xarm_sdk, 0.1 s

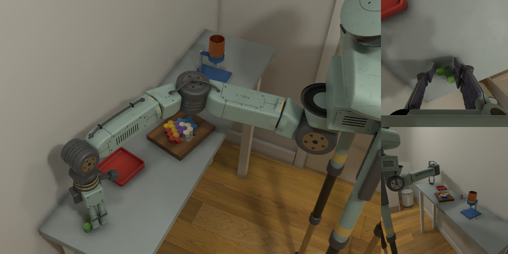R 801 269 33, 0 0 -100, -69 72 -1, 42. Base. Camera 410 905 1091, 13 -69 -71, -98 -19 0
arm.set_servo_cartesian([800.9, 269.0, 32.8, -179.7, 0.0, -136.2])
arm.set_gripper_position(294)
base.move(0.0, 0.0, 0.0)

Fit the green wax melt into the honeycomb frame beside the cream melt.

arm.set_servo_cartesian([800.8, 269.1, 32.9, -179.7, 0.1, -136.1])
arm.set_gripper_position(215)
base.move(-0.1, 0.0, 0.0)
